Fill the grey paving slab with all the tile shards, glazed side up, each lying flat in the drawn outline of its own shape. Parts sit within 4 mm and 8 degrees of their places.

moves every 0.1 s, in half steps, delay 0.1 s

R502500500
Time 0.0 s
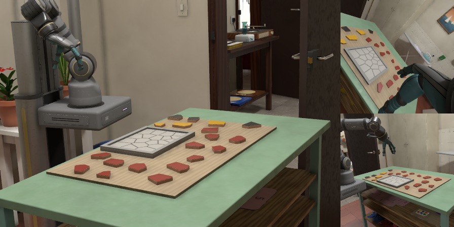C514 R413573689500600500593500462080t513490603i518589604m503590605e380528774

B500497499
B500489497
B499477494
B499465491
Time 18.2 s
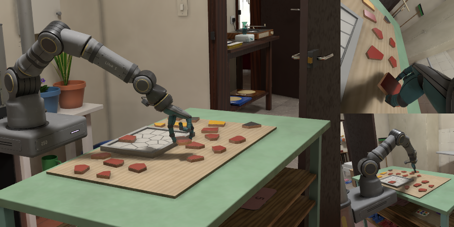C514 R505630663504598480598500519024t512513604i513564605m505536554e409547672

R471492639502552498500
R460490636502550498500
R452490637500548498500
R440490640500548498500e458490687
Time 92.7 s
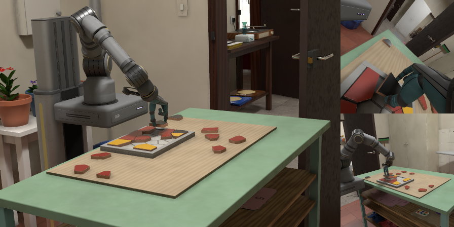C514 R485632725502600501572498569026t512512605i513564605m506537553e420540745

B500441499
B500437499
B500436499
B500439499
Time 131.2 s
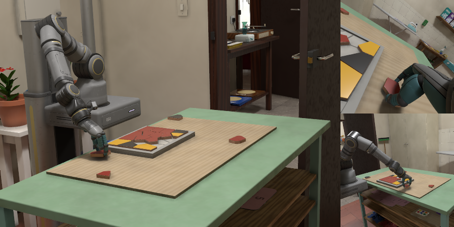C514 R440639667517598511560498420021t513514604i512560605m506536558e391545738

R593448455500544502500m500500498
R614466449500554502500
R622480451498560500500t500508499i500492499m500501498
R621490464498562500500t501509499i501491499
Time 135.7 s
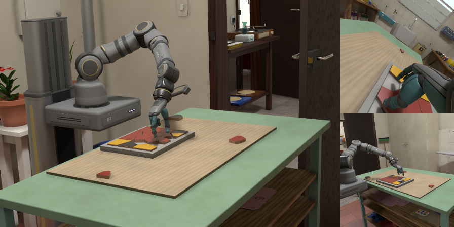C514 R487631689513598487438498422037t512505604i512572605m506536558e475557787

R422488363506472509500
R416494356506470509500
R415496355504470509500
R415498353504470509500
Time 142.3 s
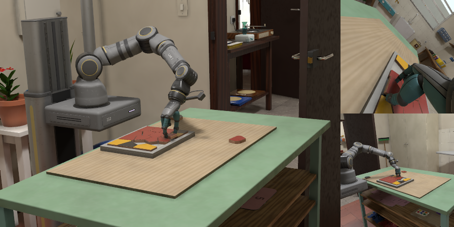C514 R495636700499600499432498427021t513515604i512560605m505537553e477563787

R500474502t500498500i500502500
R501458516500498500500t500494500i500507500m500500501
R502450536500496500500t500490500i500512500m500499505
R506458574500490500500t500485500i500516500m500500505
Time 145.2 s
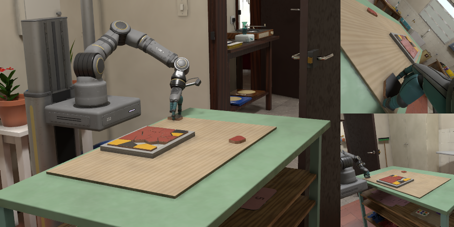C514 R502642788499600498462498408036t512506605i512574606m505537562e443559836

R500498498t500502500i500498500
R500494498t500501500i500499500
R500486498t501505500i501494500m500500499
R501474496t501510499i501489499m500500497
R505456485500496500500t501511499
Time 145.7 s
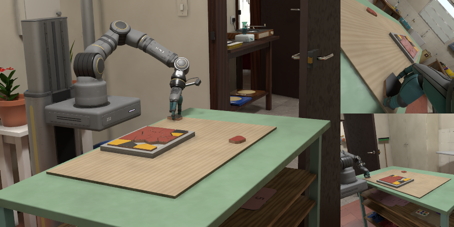C514 R502642788499600498461498408034t512507605i512572606m505537562e443559836

R511442467500490500500t501513499i501488499m500500497
R523434434500478500500t501514499i501487499m500500497
R532436401500468500500
R540454373500460500500m500500497
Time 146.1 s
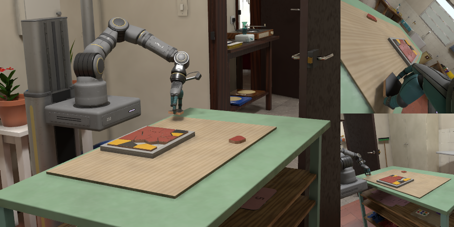C514 R503634785500600498465498406032t513509605i513571605m505537558e442555834

R543472356500454500500
R542488346500450500500
R540496342498446500500m500500498
R533498339498444500500
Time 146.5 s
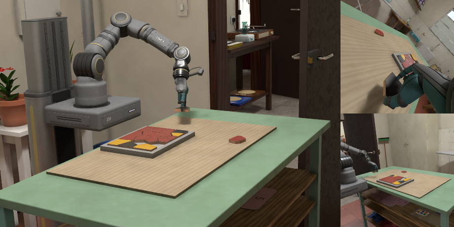C514 R509628765500600499487499401032t513509605i513571605m505537555e448549827

R527498341498442498500
R517500343500442498500m500501499
R508500345500440498500
R496500356500442498500
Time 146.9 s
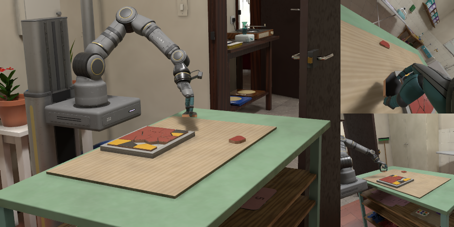C514 R514628740499600498517499401032t513509605i513571605m505537554e456543812

R485500366500444498500
R476498380500446498500
R469496392500450498500
R466494407500454498500
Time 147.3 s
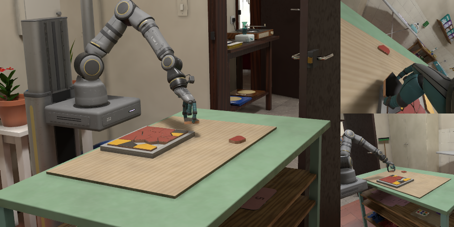C514 R512629720499600499546499411033t513509605i513571605m505538553e457535789

R462492420500458498500
R460492429500462498500
R457492432500464498500
R451494435500464498500
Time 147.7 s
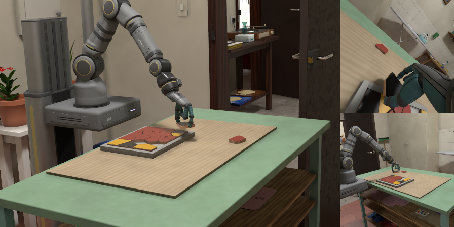C514 R507629707500600499565499424033t513509605i513571605m505538553e447530767

R447496434500462498500
R439496435500460498500
R432494433502458498500
R426500430501454496500
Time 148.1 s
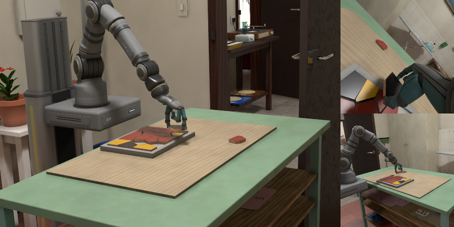C514 R499629697500600499579500439033t513509605i513571605m505538553e432531750

R419506429501452496500e371562413
R427520438499460496500e393564429
R443532453499470496500e425560447
R465530473500482498500
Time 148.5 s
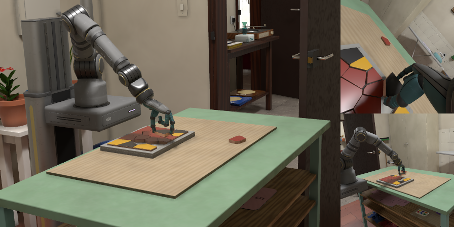C514 R487630687501600500591499459033t513509605i513571605m505538553e413539737

R483522485
hold
hold
hold
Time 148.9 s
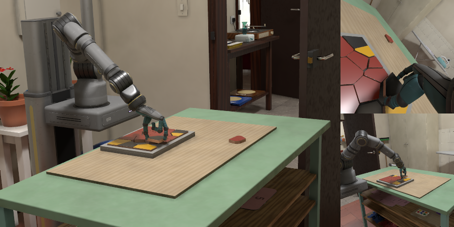C514 R483634683502600499594498467033t513509605i513571605m505538553e408544732

hold
R498502502502504500500
R494506501502510502500
R494512501
R496516501
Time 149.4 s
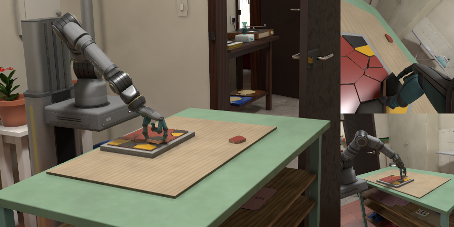C514 R483635684502600500594498465033t513509605i513571605m505538553e408544733

R500516500
R502512500
hold
hold
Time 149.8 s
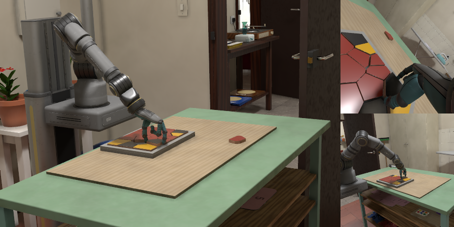C514 R482637684501600501593499463033t513509605i513571605m505538553e409544732

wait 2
R500502500t500507500i500493500
Rt500501500i500499500
Rt500499500i500501500
R500496500t500498500i500502500
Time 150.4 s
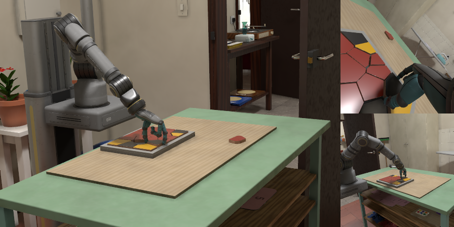C514 R482638684501600500593499463034t513508605i513571605m505538553e409545732

R500486500t500498500i500502500
R504472499t500497500i500503500
R517456502500502500500t500494500i500505500m500499503
R536444507500506500500m500499506
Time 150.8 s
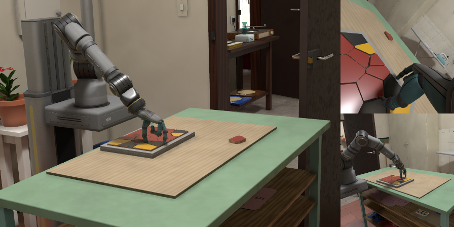C514 R482636684501600500593499463037t513506605i513574605m505538553e409544733

R575454515500510500500i500503500m500499506
R611470523500516500500m500500505
R643488528500520500500m500500504
R662494533498524500500
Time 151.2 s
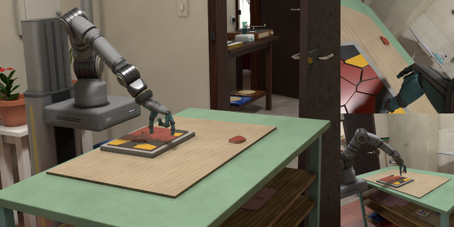C514 R491630685501600501591499459044t513500605i513578605m505536559e416540736

R671498535498524498500
R675496536498526498500
R676496538498526498500
R676500538498526498500
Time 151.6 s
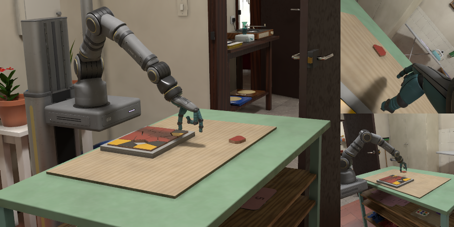C514 R516629690501600501585499448044t513500605i513578605m505536562e439541741

R672518537496524499500
R661538535496522499500
R629552529496518501500
R593556523
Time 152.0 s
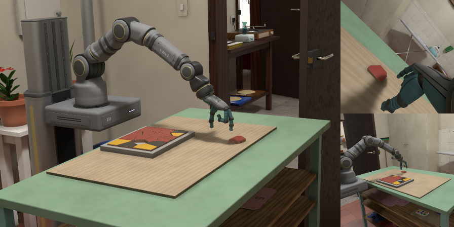C514 R542631695501600500577499437044t513500605i513578605m505536562e461551750

R552542513498508500500
R524526505
R508510500
hold
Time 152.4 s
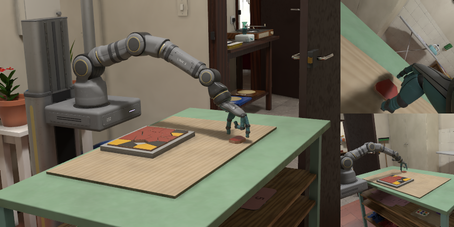C514 R554638698501600499574499432044t513500605i513578605m505536562e470564753

hold
hold
R498516500t500501500i500497500
R496530501t500507500i500492500
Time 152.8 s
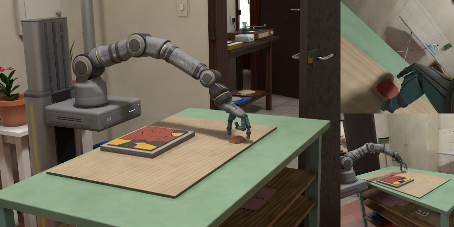C514 R555638698501600499573498432044t513500605i513578605m505536562e471564753

Rt500510500i500488500
Rt500510500i500488500
Rt500509500i500495500
R498498498t500508500i500495500
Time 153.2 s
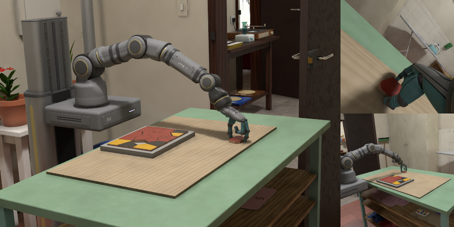C514 R554642698501600499573498432029t513510605i513566605m505536562e471566753

Rt500501500i500496500
R500494498t501504499i501490498m500500498
R500486500t501508499i502487498m500500497
R498474500i501489498
R484456499500494498500t500514498i501488498m500500497
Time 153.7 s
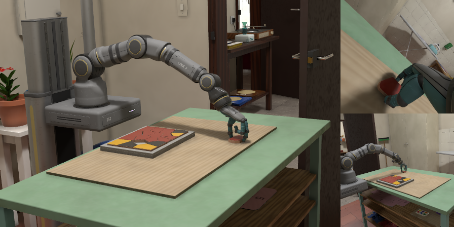C514 R554642698501600499573498432026t513511605i513562605m505536560e471566753

R464442495500486500500m500500497
R426434489500470500500
R389438487502456500500t501513498m500500497
R358456486502442500500
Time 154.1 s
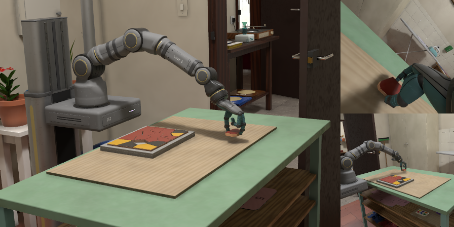C514 R550635697501600499577498436025t513512605i513562605m505537557e466558752

R340472487500434500500
R333484487500430500500m500500498
R331490485500428498500
R329490484500428498500
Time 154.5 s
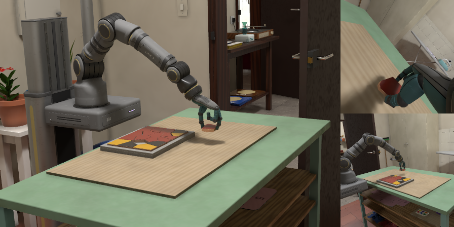C514 R527630695501600500593499463025t513512604i513562605m505537555e443545739

R329492484500428498500e324526444
R328492482500428498500m500501499e338534461
R328496482502428498500
R332502481502430498500
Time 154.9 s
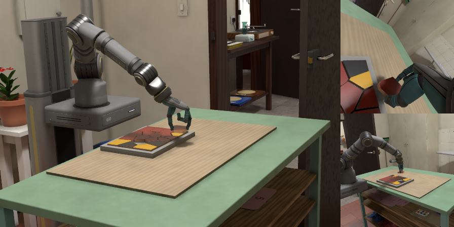C514 R501629693501600499600499500025t513512604i513562605m505537553e417547730

R341512485502434500500
R372526487502448500500
R406536492502462500500
R445532493502476500500
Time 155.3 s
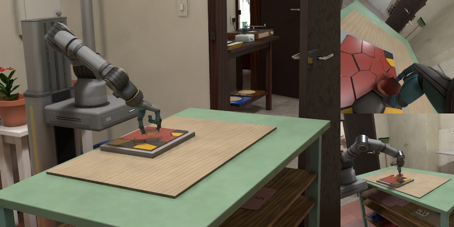C514 R477630691502600500594498534025t513512604i513562605m505538553e400553728

R473522498
hold
hold
R500500500500500502500
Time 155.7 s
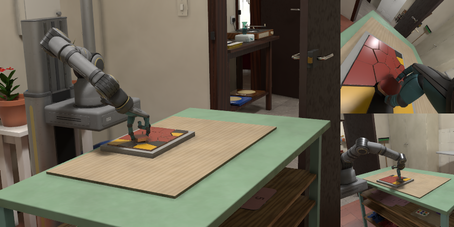C514 R470634690502600501590497544025t513512604i513562605m505538553e397557727

hold
hold
R502502500500504500500
R502506500498504500500
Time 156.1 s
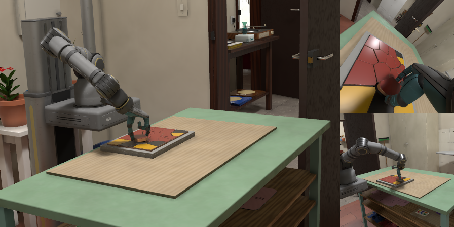C514 R470635690502600501590498544025t513512604i513562605m505538553e397557727

R502510500
R500510500
R500508500500502500500
hold
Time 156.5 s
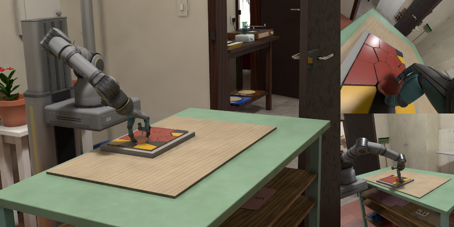C514 R470636690502600500591498542025t513512604i513562605m505538553e397557727

hold
hold
R502498502
hold
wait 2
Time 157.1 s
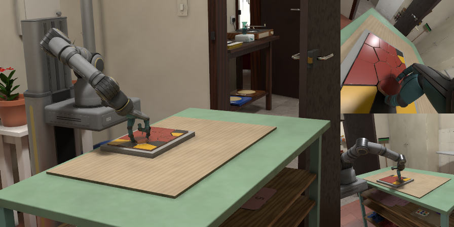C514 R470636690502600501591498541025t513512604i513562605m505538553e397557727

hold
R500502502t500506499i500493499
Rt500501500i500499500
Rt500499500i500501500
R502496500t500499500i500502500
R502486500t500498500i500502500
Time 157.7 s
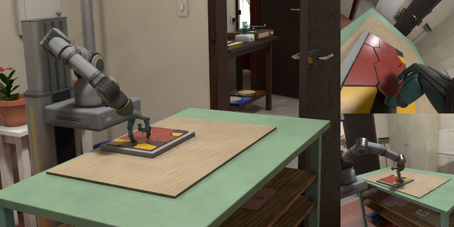C514 R470637691502600500591498541027t513510604i513563605m505538553e397557727

R500472498t500497500i500503500
R487454495500506500500t500492500i500509500m500499504
R470440486500516502500t500494500i500509500m500499506
R437430473500534502500t500496500i500507500m500498506
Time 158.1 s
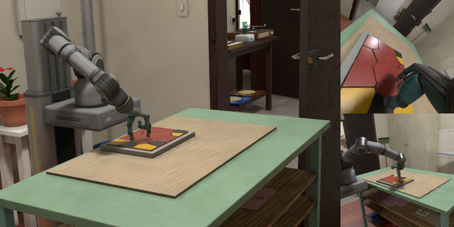C514 R470633690502600500591498541032t513507604i512568605m505537553e397555728

R407424459500552502500t500499500m500500505
R378422446500568502500m500500504
R365424441500576502500m500501503
R360444440500578502500
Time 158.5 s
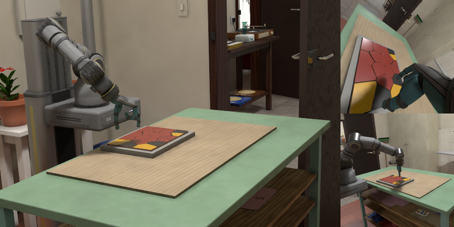C514 R458622685501600500598499520039t513503604i512574605m505536560e390547736

R367466443500574502500
R392486454500562502500
R421494466500544502500
R455498481500526502500
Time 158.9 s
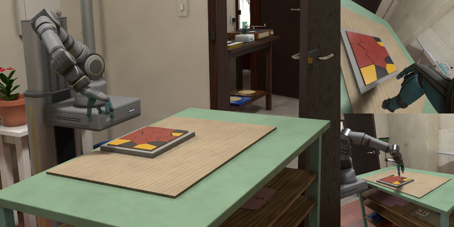C514 R437615676500600500598500480039t513503604i512574605m505537562e385540747

hold
R493500495
hold
hold
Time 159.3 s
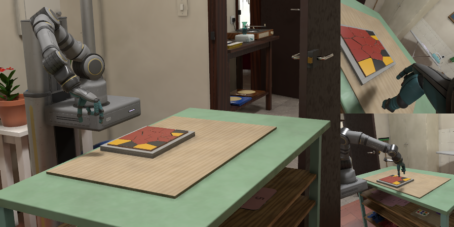C514 R431615674500600500595500469039t513503604i512574605m505537562e385539749

hold
hold
hold
R504500499
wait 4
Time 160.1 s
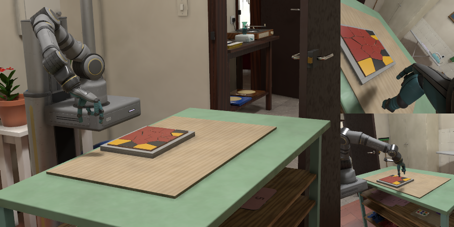C514 R431615674500600500595501469039t513503604i512574605m505537562e385539748

hold
hold
hold
hold
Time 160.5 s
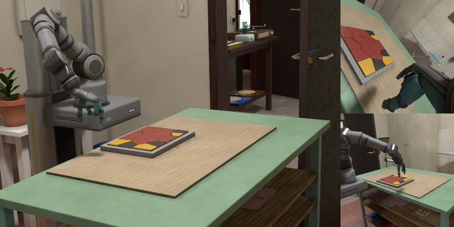C514 R431615674500600500595501469039t513503604i512574605m505537562e385539748

hold
hold
hold
hold
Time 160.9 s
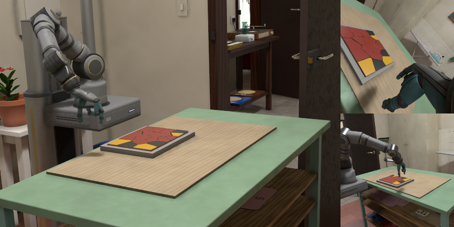C514 R431615674500600500595501469039t513503604i512574605m505537562e385539748

done
